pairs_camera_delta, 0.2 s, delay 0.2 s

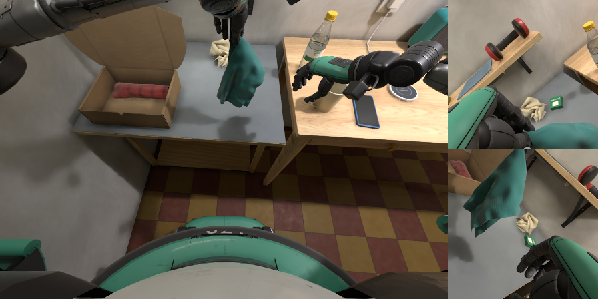R 226 -163 489, -12 30 95, -56 -81 18, 30, tips 15 24 124, 21 69 125, 4 69 125, -13 70 122, -28 72 110. L 30 -269 408, 5 21 98, -16 97 -20, 0, tips 13 -40 125, 22 -50 126, 4 -51 126, -13 -47 121, -28 -49 109. Base. Head 0 55. Camera 543, 0 -46 -89

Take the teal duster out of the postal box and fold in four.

R: position x=+0 y=+0 z=+0 grip=+1 thumb thumb_x=+0 thumb_y=+0 thumb_z=+0 index index_x=+0 index_y=+0 index_z=+0 middle middle_x=+0 middle_y=+0 middle_z=+0 ring ring_x=+0 ring_y=+0 ring_z=+0 little little_x=+0 little_y=+0 little_z=+0 | L: position x=+0 y=+0 z=+0 thumb thumb_x=+5 thumb_y=-32 thumb_z=-15 index index_x=-3 index_y=+17 index_z=-8 middle middle_x=+1 middle_y=+10 middle_z=-5 ring ring_x=+0 ring_y=+0 ring_z=+0 little little_x=+0 little_y=-1 little_z=+0
